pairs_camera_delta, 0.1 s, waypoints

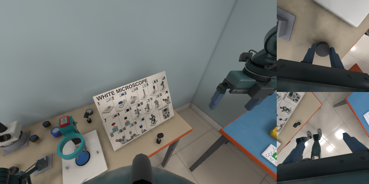R 305 46 372, -1 75 66, 100 2 -1, 110. L -389 401 433, -1 75 66, 69 48 -54, 38. Base. Camera 611, 0 -75 -66

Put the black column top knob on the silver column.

R: position x=+0 y=+0 z=+0 rotation rx=-0.1 ry=+0.3 rz=-0.2 | L: position x=-3 y=-53 z=-24 rotation rx=+0.0 ry=-6.9 rz=-6.0 grip=-9 | base forward=+0 left=+0 turn_left=+0.0
